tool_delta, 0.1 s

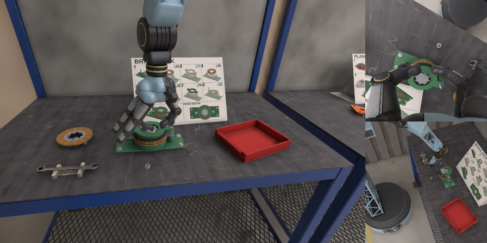R -70 332 547, -2 100 -2, -85 -3 -52, 20, tips 0 -23 157, 30 123 158, 0 21 160, -30 121 161. Base. Camera 447, 2 49 87, 100 -4 0

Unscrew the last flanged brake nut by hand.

R491486500503499515501t500500500i500502499m500500500r500504496
